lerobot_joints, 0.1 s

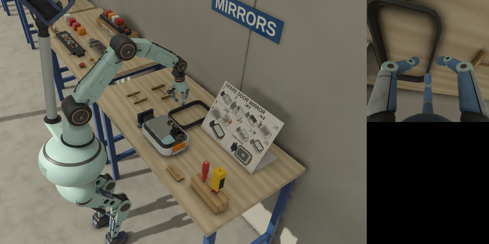R joints 6 31 87 1 47 -75, 562 -59 87, 10 -1 -99, 36 93 2, 40, tips 0 -28 147, 24 14 146, -24 14 146. Torso joints 258. Base. Camera -393 -1263 1241, 48 59 -65, 79 -61 2
{"j1.pos": 5.8, "j2.pos": 31.5, "j3.pos": 86.7, "j4.pos": 0.9, "j5.pos": 47.4, "j6.pos": -74.8, "grip.pos": 28, "thumb_x.pos": 0.0, "thumb_y.pos": -28.3, "thumb_z.pos": 146.8, "index_x.pos": 24.4, "index_y.pos": 14.1, "index_z.pos": 146.5, "middle_x.pos": -24.4, "middle_y.pos": 13.8, "middle_z.pos": 146.3, "t1.pos": 258.3, "forward.pos": 0.0, "left.pos": 0.0, "turn_left.pos": 0.0}

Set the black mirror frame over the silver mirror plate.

{"j1.pos": 4.5, "j2.pos": 38.2, "j3.pos": 77.5, "j4.pos": 0.6, "j5.pos": 54.0, "j6.pos": -86.9, "grip.pos": 28, "thumb_x.pos": 0.0, "thumb_y.pos": -28.6, "thumb_z.pos": 147.5, "index_x.pos": 24.5, "index_y.pos": 13.7, "index_z.pos": 146.7, "middle_x.pos": -24.0, "middle_y.pos": 13.6, "middle_z.pos": 146.6, "t1.pos": 258.3, "forward.pos": 0.0, "left.pos": 0.0, "turn_left.pos": 0.0}
